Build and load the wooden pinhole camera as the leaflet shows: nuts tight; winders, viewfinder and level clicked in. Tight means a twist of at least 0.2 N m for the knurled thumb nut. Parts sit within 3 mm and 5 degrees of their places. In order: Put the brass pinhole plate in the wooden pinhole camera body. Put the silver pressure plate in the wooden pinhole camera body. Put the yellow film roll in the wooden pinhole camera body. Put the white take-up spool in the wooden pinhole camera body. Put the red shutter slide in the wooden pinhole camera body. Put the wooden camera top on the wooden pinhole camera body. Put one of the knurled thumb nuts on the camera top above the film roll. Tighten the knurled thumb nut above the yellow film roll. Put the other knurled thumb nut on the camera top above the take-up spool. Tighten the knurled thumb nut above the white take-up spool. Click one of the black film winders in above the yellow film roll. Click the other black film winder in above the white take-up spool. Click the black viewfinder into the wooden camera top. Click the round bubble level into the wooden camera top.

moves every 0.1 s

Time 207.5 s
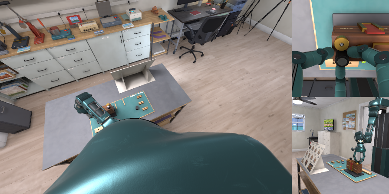C561 R397679315501600500600499494029t500479652i520511651m479512652e463635273

R501489500501500501500t500498501i500500501
R503480501502501503500i500500501
R509479506508503511500
R517484510514504519500t500496500i503502500m498501500
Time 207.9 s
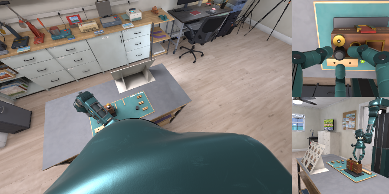C561 R399672317491599507599510492030t500477652i520512652m479512652e467637271

R526488513518504523500t500492500i506504500m495503500
R532490517520505523500t500493500
R537493520522506522500
R542496522523507520500
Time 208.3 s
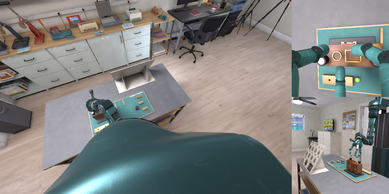C561 R411668325462585535590543493043t500470652i526515652m474515652e486645257

R547497523523508516500
R552498523521509512500
R554498521517510507500
R556500519512510502500
